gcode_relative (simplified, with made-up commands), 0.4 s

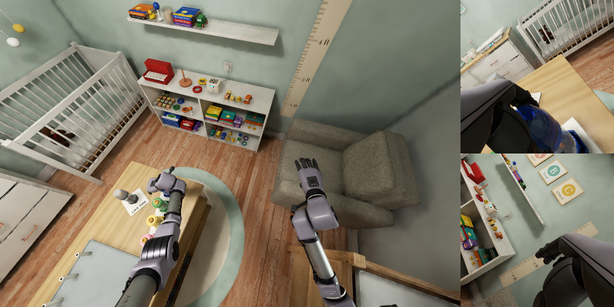R 408 -369 1163, 42 -38 -82, 89 2 45, 96, tips 15 -12 123, 26 105 124, 5 106 125, -16 106 122, -40 102 103. L 563 331 922, 1 0 -100, -34 -94 0, 50, tips 15 -14 124, 23 -79 125, 5 -78 126, -13 -77 122, -36 -87 110. Base. Camera 224 -12 1800, 48 -9 -87, -19 -98 0

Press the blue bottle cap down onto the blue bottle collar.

T2 G91 G1 X0.0 Y0.0 Z0.0 A0.0 B0.0 C0.0 S32.0
T2 M100 (thumb) 3.0 -28.3 -12.1
T2 M100 (index) -1.0 17.6 -5.1
T2 M100 (middle) 0.0 13.0 -3.2
T2 M100 (ring) -0.4 2.5 -0.2
T2 M100 (little) 0.8 3.2 0.4
